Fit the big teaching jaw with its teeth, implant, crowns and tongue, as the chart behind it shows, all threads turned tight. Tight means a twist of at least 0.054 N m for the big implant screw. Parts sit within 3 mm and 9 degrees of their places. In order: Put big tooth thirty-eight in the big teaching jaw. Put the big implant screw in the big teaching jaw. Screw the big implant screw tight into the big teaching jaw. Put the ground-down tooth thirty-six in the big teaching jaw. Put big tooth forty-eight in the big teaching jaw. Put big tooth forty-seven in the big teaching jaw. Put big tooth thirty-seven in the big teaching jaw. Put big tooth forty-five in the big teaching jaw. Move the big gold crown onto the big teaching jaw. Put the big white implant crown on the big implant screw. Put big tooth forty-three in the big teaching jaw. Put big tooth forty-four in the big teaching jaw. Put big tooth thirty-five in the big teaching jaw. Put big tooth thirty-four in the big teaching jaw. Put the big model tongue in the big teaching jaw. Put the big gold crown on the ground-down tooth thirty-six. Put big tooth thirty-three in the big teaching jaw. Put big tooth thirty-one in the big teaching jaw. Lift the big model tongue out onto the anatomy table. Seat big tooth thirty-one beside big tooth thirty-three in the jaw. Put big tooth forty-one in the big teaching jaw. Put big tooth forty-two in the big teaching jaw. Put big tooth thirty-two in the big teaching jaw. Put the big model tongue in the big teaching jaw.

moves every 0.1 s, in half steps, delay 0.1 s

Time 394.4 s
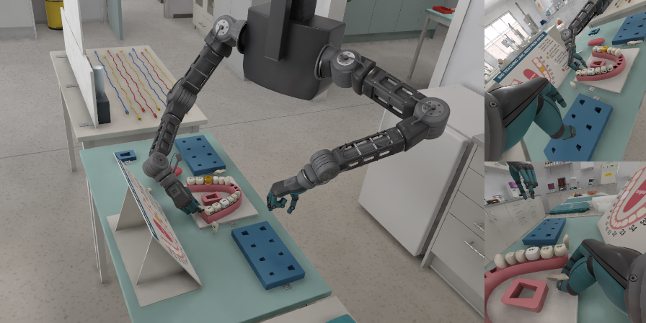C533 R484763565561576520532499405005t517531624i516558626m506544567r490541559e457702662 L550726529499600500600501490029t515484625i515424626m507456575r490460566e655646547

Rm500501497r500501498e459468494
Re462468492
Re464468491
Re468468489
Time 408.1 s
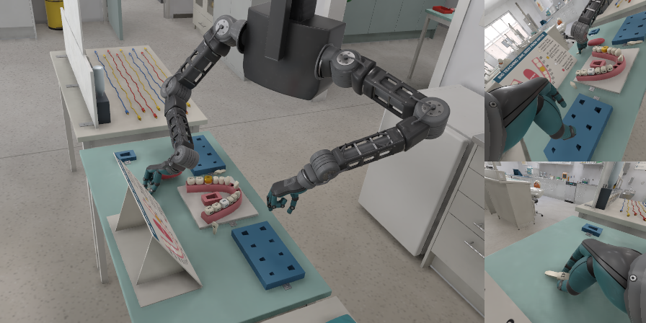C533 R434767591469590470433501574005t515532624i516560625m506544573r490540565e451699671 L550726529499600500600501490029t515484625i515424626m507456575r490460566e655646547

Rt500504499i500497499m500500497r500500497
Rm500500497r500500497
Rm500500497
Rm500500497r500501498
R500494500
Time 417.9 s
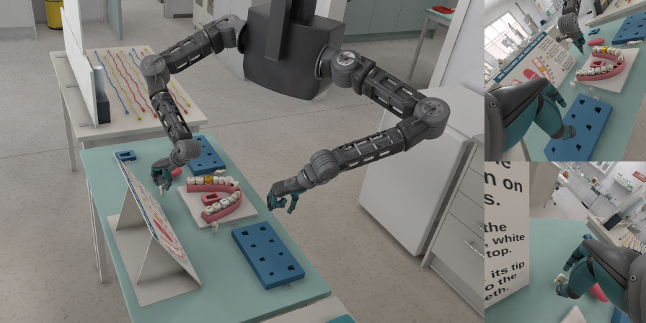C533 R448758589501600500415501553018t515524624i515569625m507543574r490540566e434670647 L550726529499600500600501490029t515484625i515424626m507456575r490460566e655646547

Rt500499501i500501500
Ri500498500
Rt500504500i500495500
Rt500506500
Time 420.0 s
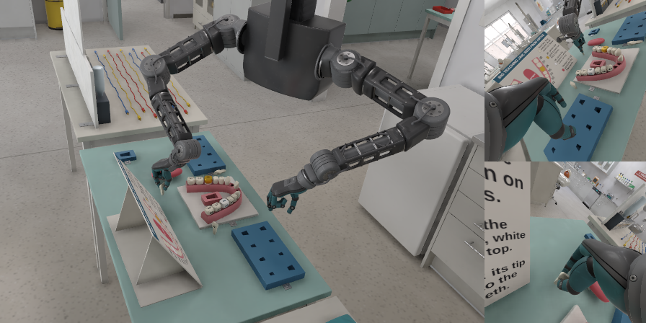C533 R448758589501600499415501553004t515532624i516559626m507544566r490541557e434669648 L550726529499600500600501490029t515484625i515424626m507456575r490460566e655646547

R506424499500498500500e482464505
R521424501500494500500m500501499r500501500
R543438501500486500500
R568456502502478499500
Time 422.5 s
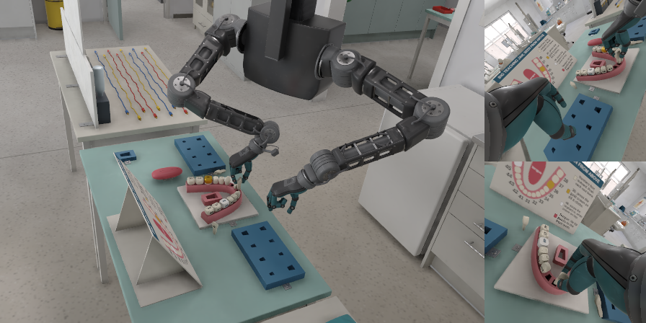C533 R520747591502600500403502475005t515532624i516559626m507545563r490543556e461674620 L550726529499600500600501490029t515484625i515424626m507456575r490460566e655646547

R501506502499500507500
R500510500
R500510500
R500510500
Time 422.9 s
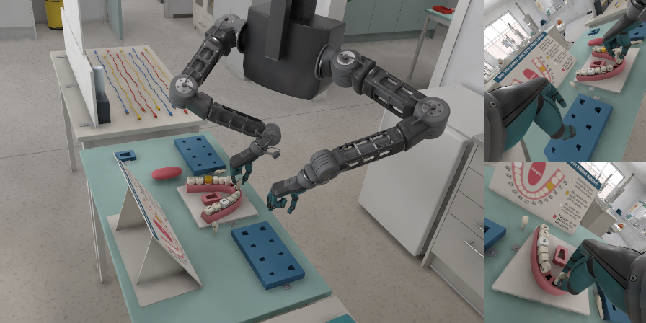C533 R520749591498600500403498475005t515532624i516559626m507545563r490543556e463675620 L550726529499600500600501490029t515484625i515424626m507456575r490460566e655646547

R500512500
R500512500
R500512500
R500510500t502512497
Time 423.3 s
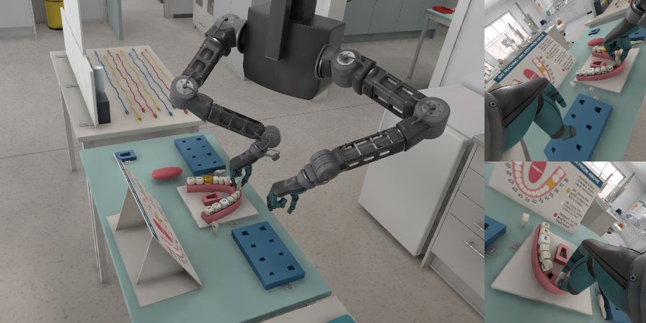C533 R520751591498600500403498475005t515532624i516559626m507545563r490543556e463676620 L550726529499600500600501490029t515484625i515424626m507456575r490460566e655646547

R500510500
R500510500
R500512500
R500512500
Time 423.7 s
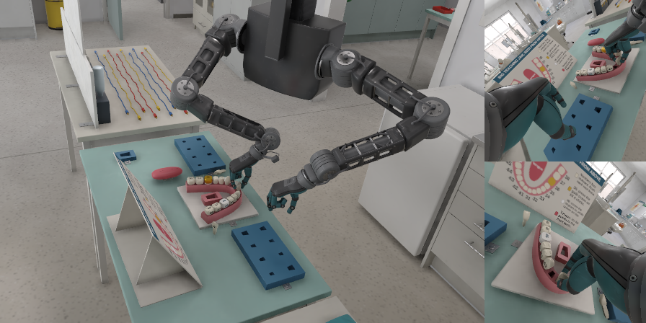C533 R520754591498600500403498475005t516532624i516559626m507545563r490543556e464677620 L550726529499600500600501490029t515484625i515424626m507456575r490460566e655646547

R500510500
R500510500
R500510500
R500500500
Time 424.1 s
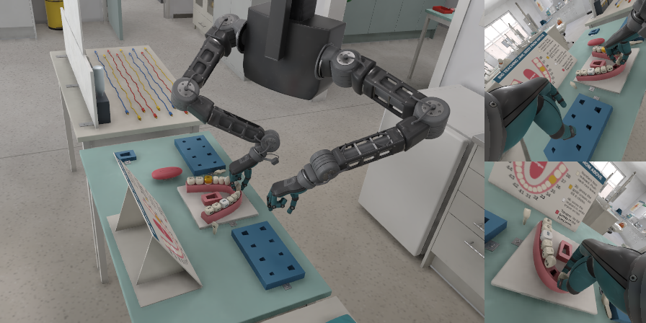C533 R520755591498600500403498475005t516532625i516559625m507545563r490543556e464678621 L550726529499600500600501490029t515484625i515424626m507456575r490460566e655646547

hold
hold
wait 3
Rt502511497i502489497 L492502497500492500500t500497500i500503500
Rt501505499i501495499 L483506493500482500500t500496499i500504499m500500499
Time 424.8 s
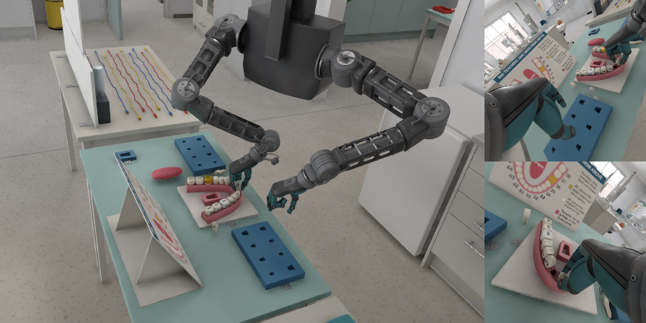C533 R520755591498600500403498475005t516532625i516559626m507545563r490543556e464678621 L550726529499600500600501492028t515483625i515424626m507456575r490460566e655646547

Rt500499500i500501500 L468512489500466500500t501491499i501508499m500500497r500500498
Rt500497500i500503500 L456516484500452500500t500497500i500503500m499500500r500500499
Rt500496500i499505500 L444518483500444500500t500501501i500498501r500500501e467542483
Rt500495500i499506500m500500502r500499503 L441518481500438500500r500500501e460562487
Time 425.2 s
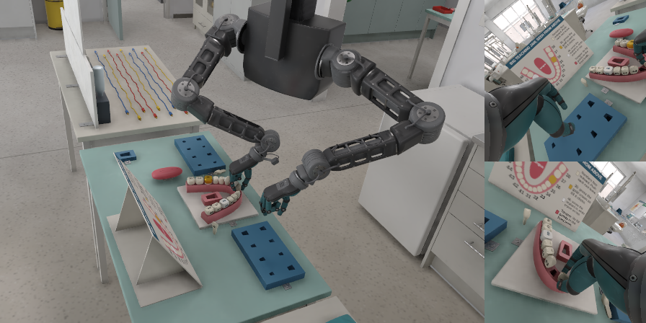C533 R520756591498600500403498475008t516530625i516561626m507545563r490543556e464678621 L543729526500600501598500518020t515477624i515429625m506457573r490460565e651649545

R500496500t499498500m500499507r500499505 L440520479500434500500t500502500e450572489
R500488500i500502500m499500506r500499505 L434522475498426501500
R498474501t500501500m499497505r500499505 L428524473498422501500
R493456504500496500500m500498504r500499505 L424526473497418499500
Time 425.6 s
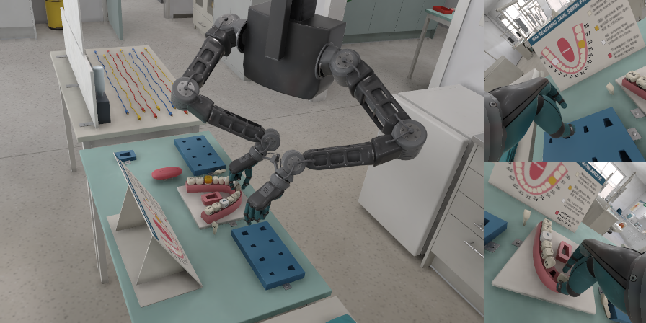C533 R520753591498600500403498475013t515527625i515567626m506544569r490541562e464677621 L527734521499600501572500569024t515480624i515426626m506456574r490460566e636667542

R481440507500492500500t500494500i500506500m500500505r500499504 L426526473499418498500
R461440515500484500500t500490500i500510500 L424526473497418499500e371570502
R438448524500474500500m500501502e425438520 L425526471497418499500e361558509
R413462537500464500500i500505499e404420540 L420526471499416498500e347548521
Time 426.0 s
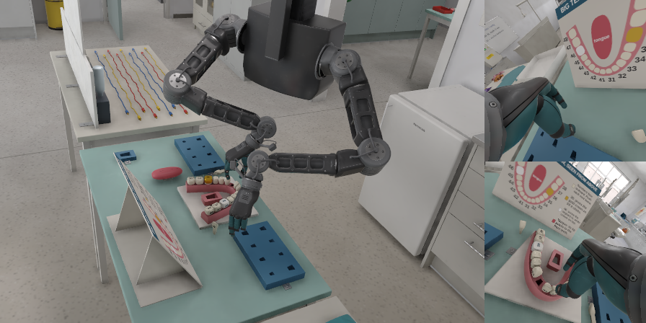C533 R514742593498600499406498467023t515520625i515574626m506543574r490540566e457672622 L514739515499600501528500596024t515480624i515426626m506456574r490460566e617680541

R396472543500458500500e394408565 L421526473500416500500e343534530
R387478548502452499500e389398590 L431522479499426498500
R383480548502450499500e397392615 L449518483499442498500
R379480550502448499500e409386644 L467512488499460498500
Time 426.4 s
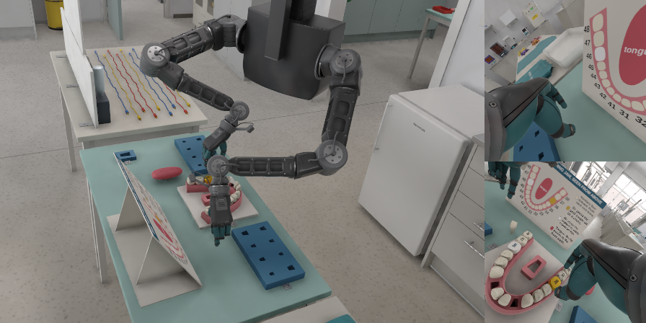C533 R488736603499600499424498435027t515517625i515577625m507543574r490540566e430647641 L497744509499600501468499595024t515480624i515426626m506456574r490460566e581687548

R385480551502450499500e428394668 L481508494499476498500e462492513
R408482544501460497500e452438681 Le478500509
R429488533499468498500e478490688 L500502500
R437490530500472500500e500514691 L502500499500500500500
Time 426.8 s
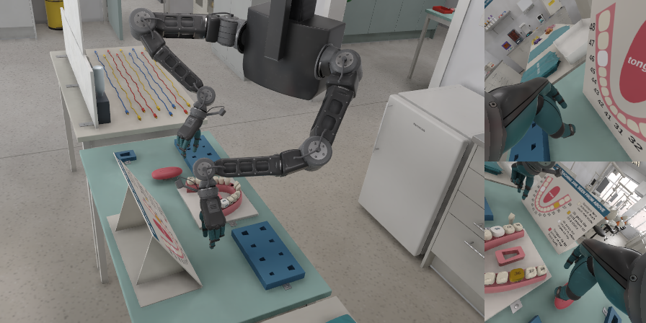C533 R470732611500600499446499416028t515517625i515577625m507543574r490540566e420633668 L495745509499600501458499591024t515480624i515426626m506456574r490460566e574687550

R430490531502472499500e523520688
R426488531502470499500
R424488532500468500500
R424490532500466500500
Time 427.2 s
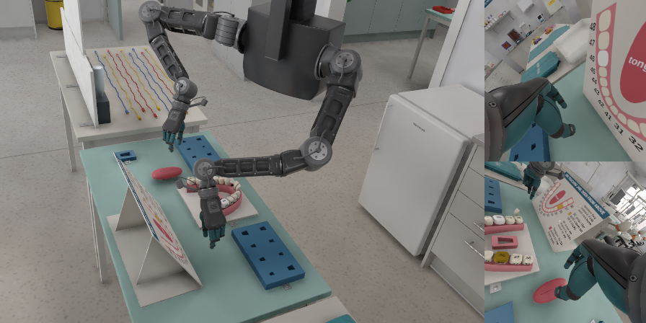C533 R455730618500600500465500406028t515517625i515577625m507543574r490540566e423636707 L495745509499600501458499591024t515480624i515426626m506456574r490460566e574687550

R426490531500466500500e558526598
R431488528500470500500e542510562
R446490523500478500500e524496535
R465494515500486500500e511492517
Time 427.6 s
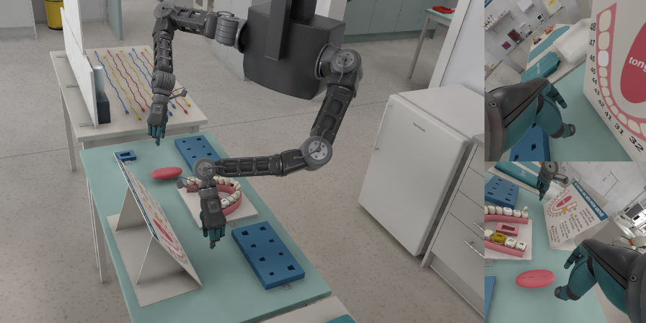C533 R440727623501600499487500401028t515517625i515577625m507543574r490540566e435641729 L495745509499600501458499591024t515480624i515426626m506456574r490460566e574687551

R485496505501492502500
R496500502 L500500500
hold
hold
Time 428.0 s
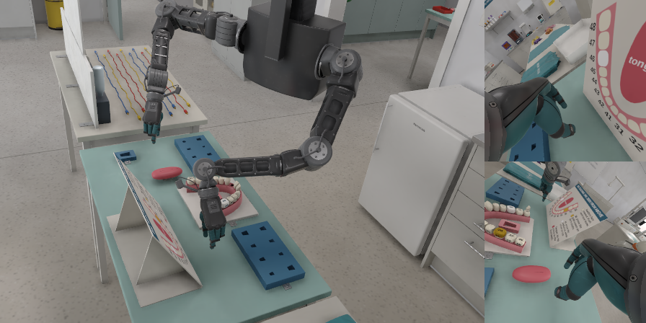C533 R437727625500600500492500400028t515517625i515577625m507543574r490540566e437640731 L495745509499600501458499591024t515480624i515426626m506456574r490460566e574687551

hold
L503500514500512500500
L505498531500530500500
L509496558500554500500
L512494577500572500500e586504479
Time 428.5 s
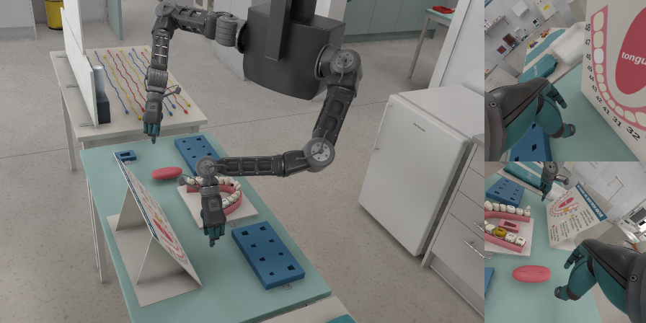C533 R437727625500600500492500400028t515517625i515577625m507543574r490540566e437640731 L495745513499600500472499596024t515480624i515426626m506456574r490460566e582689549

L515494591500584500500e591496476
L515494591500586500500e585490477
L514500585500578500500e572488484
L511510571502566499500t500499500i500502500e555488488
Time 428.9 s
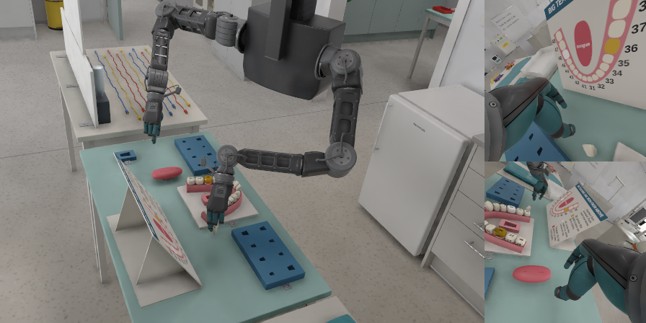C533 R437727625500600500492500400028t515517625i515577625m507543574r490540566e437640731 L498744529499600500524501597024t515480624i515426626m506456574r490460566e596688546

L506528548503546501500t500494499i500506499m500500499r500500499e534496496
L503546528503526501500t500496500i500504500m501500500r500501500e518506504
L501554511500512500500t500496499i500505499r500500499e505512511
L502552504500504500500t500502500i499500500m500500501r500500501e497514513
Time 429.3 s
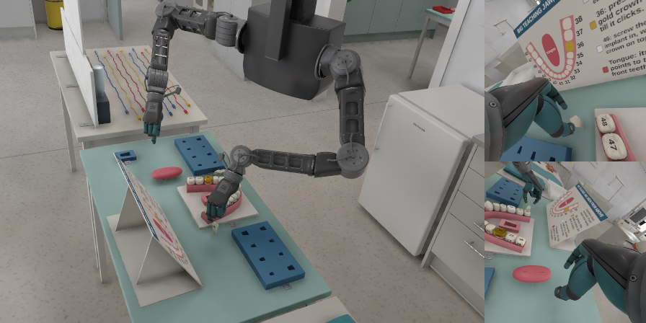C533 R437727625500600500492500400028t515517625i515577625m507543574r490540566e437640731 L500750541500600500558500582018t515476624i516430625m506457574r490460566e604688546

L500540500t500500501e498510510
L501526497t500498500i500504500
L499512498t500496500
Lt500495500i500505500
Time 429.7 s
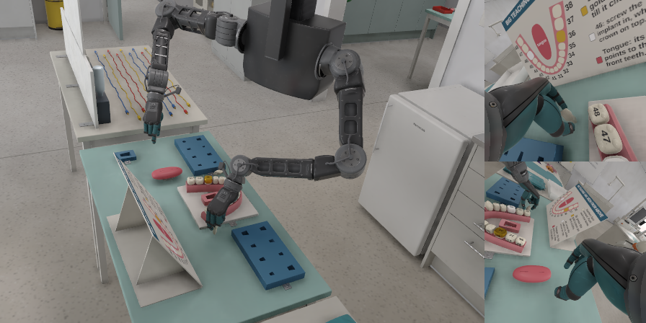C533 R437727625500600500492500400028t515517625i515577625m507543574r490540566e437640731 L500758541499600500558500581018t515476624i515431625m506457575r490460566e604689547

Lt500496500i500504500
Lt500496500i500504500
Lt500496500i501505500
Lt500496500i501505500
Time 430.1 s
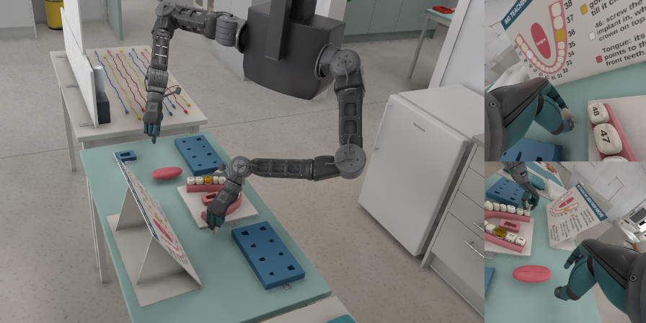C533 R437727625500600500492500400028t515517625i515577625m507543574r490540566e437640731 L500758541499600500558500581009t515470624i515438625m506457575r490460566e603689547

Lt500499500i500501500
Lt500496498i500505498m500500499r500500499
Lt501491497i501509497m500500497r500500497
Lt501489497i502510497
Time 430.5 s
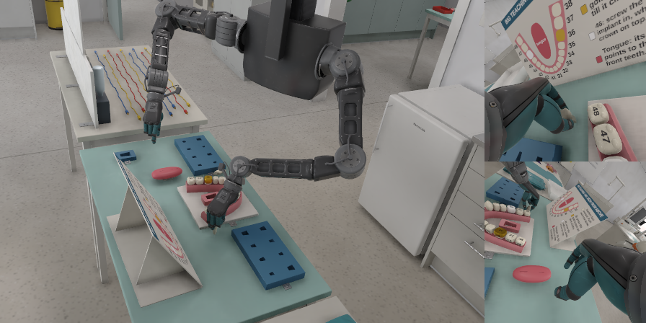C533 R437727625500600500492500400028t515517625i515577625m507543574r490540566e437640731 L500758541499600500558500581007t515470624i516439626m506457574r490460566e603689547

Lm500500497r500500497
Lt501489497i501510497m500500497r500500497
Lm500500497r500500497
Lm500500497r500500497
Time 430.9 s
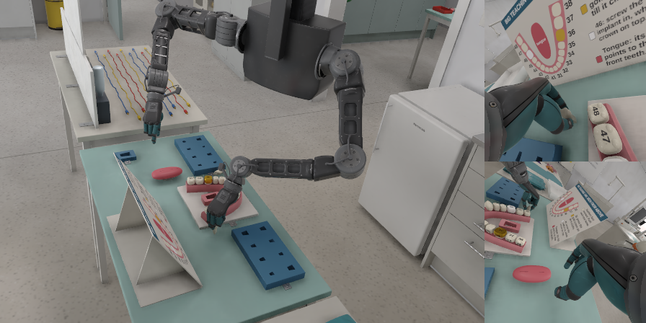C533 R437727625500600500492500400028t515517625i515577625m507543574r490540566e437640731 L500758541499600500558500581006t515469624i516440625m506456570r490460562e603689547

L500498500
L500488500m500500497r500499497
L500474500
L500452500m500500497r500499498
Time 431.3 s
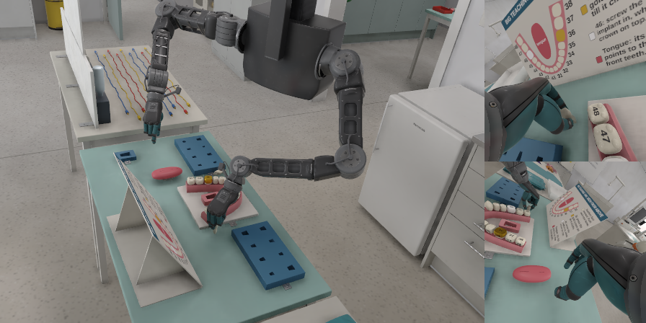C533 R437727625500600500492500400028t515517625i515577625m507543574r490540566e437640731 L500757541499600500558500581006t515469624i516440625m506456568r490459559e604689547

L500434500500502500500
L501422502500510500500m500500497r500499499
L504424507500522500500e518464473
L506444512500538500500e528458470
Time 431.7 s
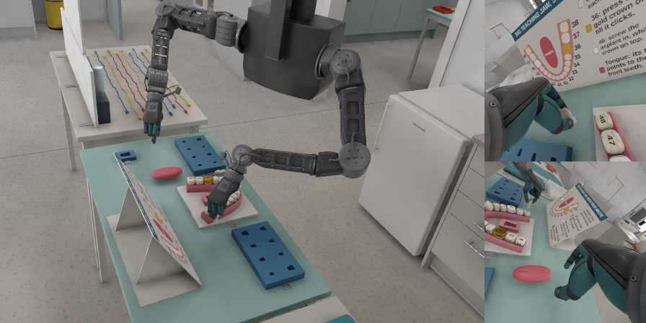C533 R437727625500600500492500400028t515517625i515577625m507543574r490540566e437640731 L500742542499600500562501578006t515468624i516440625m506456564r490458557e607684542

L510466520500554500500
L514484527502572499500
L514494531502584499500
L515500530500586500500
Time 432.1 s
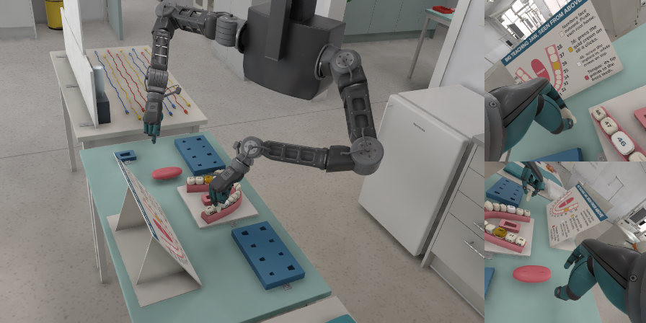C533 R437727625500600500492500400028t515517625i515577625m507543574r490540566e437640731 L502736546500600500586500551006t515468624i516440625m506456563r490458557e613677539

L514500529500582500500
L513500529502580499500e496448475
L512500528502578499500e485448474
L513500525500578500500
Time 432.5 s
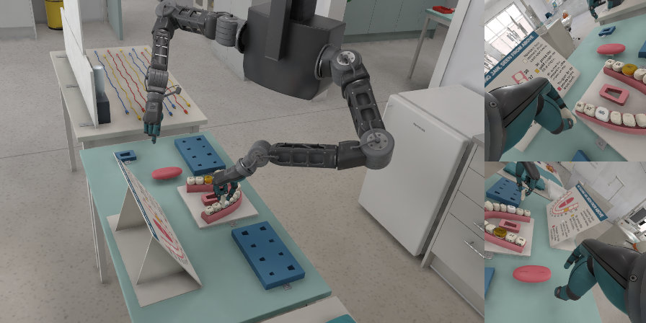C533 R437727625500600500492500400028t515517625i515577625m507543574r490540566e437640731 L505736553500600500599500485006t515468624i516440625m506456563r490458557e615665533

L514502527502578499500
L513502529502580499500
L512502532502586499500
L513500534502588499500
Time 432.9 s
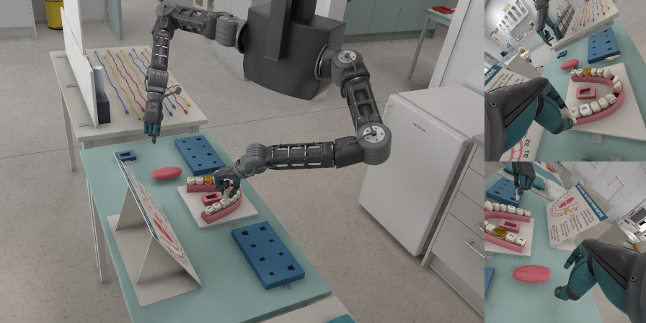C533 R437727625500600500492500400028t515517625i515577625m507543574r490540566e437640731 L508736558500600500579500439006t515468624i516440625m506456563r490458557e611662531

L513500534502586499500
L514502533499586498500
L514502533499588498500e432500503
L514500531499586498500e428496505
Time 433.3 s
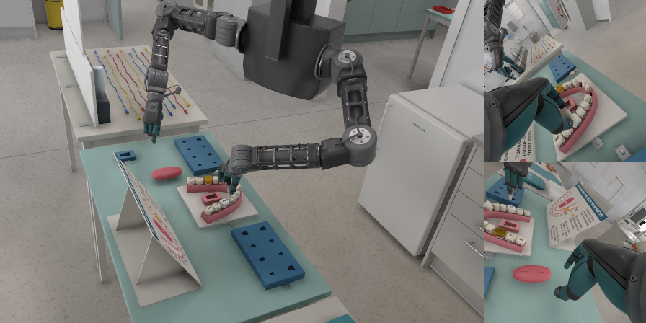C533 R437727625500600500492500400028t515517625i515577625m507543574r490540566e437640731 L511736566500600500520500402006t515468624i516440625m506456563r490458557e596665532

L513500529499584498500e430496508
R500500500 L514502531499584498500e431496510
L514500533500588500500e430496513
L514500533500588500500e434494515
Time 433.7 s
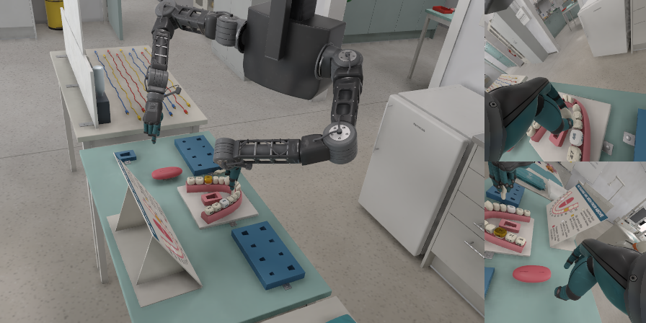C533 R437727625500600500492500400028t515517625i515577625m507543574r490540566e437640731 L514736572500600500466500406006t515468624i516440625m506456563r490458557e586664533

L512500532499584498500e434482515
L514500531499584498500e435480517
L514500533500586500500e440484519
L514502533500584500500e447488520
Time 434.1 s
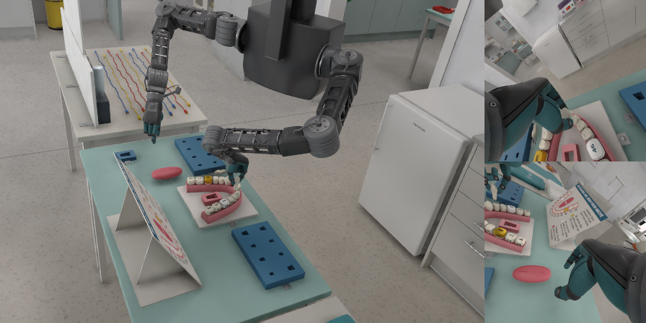C533 R437727625500600500492500400028t515517625i515577625m507543574r490540566e437640731 L517736579500600500413500451006t515468624i516440625m506456563r490458557e569661537

L513504529500578500500
L510512524498564501500
L507524519498550501500
L506532512499532498500
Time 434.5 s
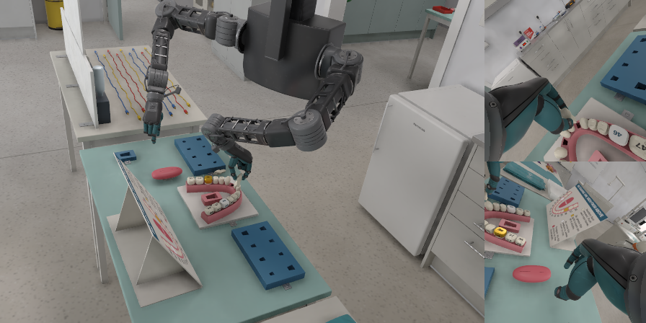C533 R437727625500600500492500400028t515517625i515577625m507543574r490540566e437640731 L520737585499600500400499498006t515468624i516440625m506456563r490458557e563660540

L504536507499514498500
L501532502500504500500
L502524499
L502514499
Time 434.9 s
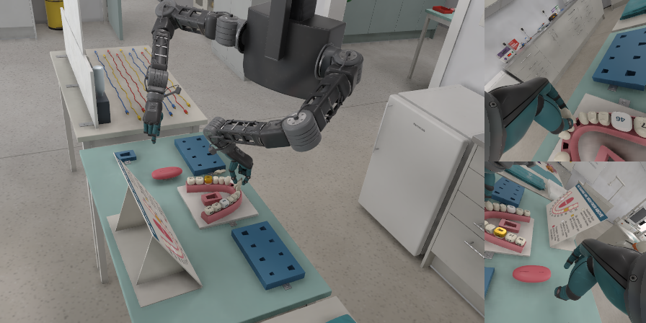C533 R437727625500600500492500400028t515517625i515577625m507543574r490540566e437640731 L520745586500600500401500513006t515468624i516440625m506456563r490458557e560663543

hold
hold
hold
L498502501
L498506501500498500500
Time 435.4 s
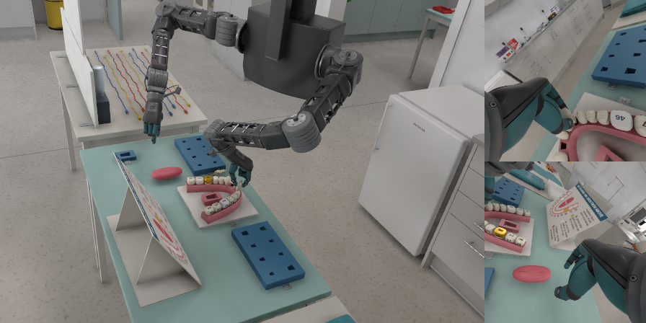C533 R437727625500600500492500400028t515517625i515577625m507543574r490540566e437640731 L520746586500600500401500513006t515468624i516440625m506456563r490458557e560664543

L498510501
L500510500
L500510500
L500510500
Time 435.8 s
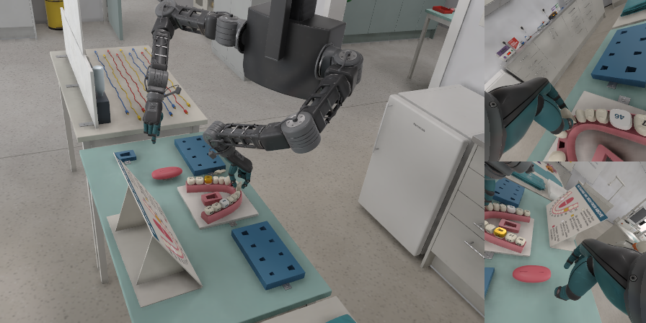C533 R437727625500600500492500400028t515517625i515577625m507543574r490540566e437640731 L520748586500600500401500512006t515468624i516440625m506456563r490458557e560665544

L500510500
L500510500t500490498i502511496m500499500r500499499
L500510500
L500510500
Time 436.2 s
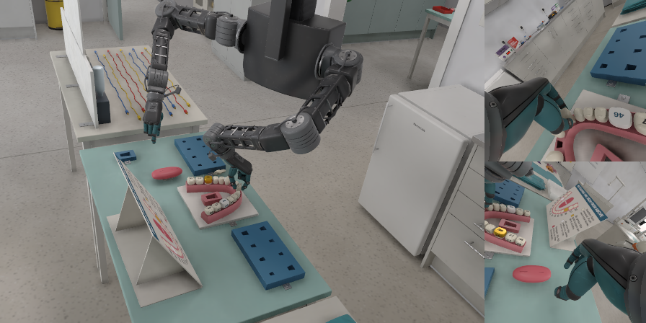C533 R437727625500600500492500400028t515517625i515577625m507543574r490540566e437640731 L520750586500600500401500512006t515469624i516440625m506456563r490457556e559666545

L500510500
L500510500
L500510500
L500512500t502489497
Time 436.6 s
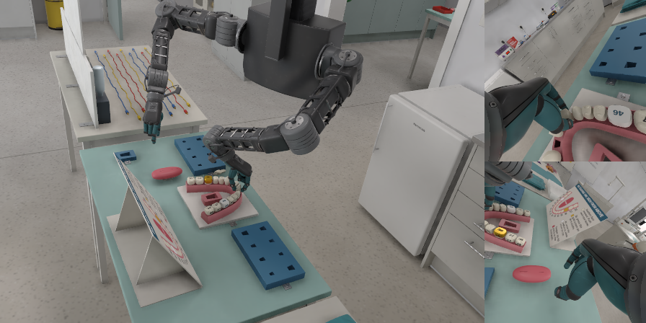C533 R437727625500600500492500400028t515517625i515577625m507543574r490540566e437640731 L520752586500600500401500512007t515469625i516441625m506455563r490457556e559667545

L500512500
L500510500
L500510500
L500510500
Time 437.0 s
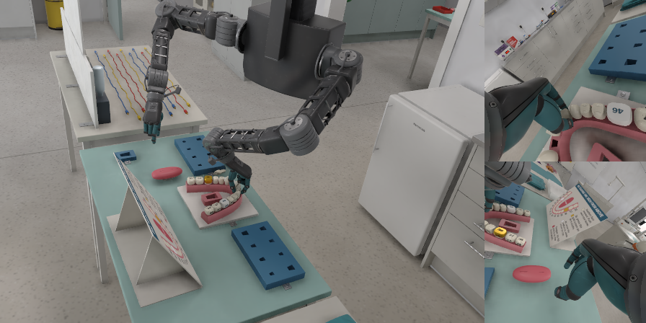C533 R437727625500600500492500400028t515517625i515577625m507543574r490540566e437640731 L520755586500600500401500512007t515469624i516441625m506455563r490457556e559668546

L500500500
hold
hold
hold
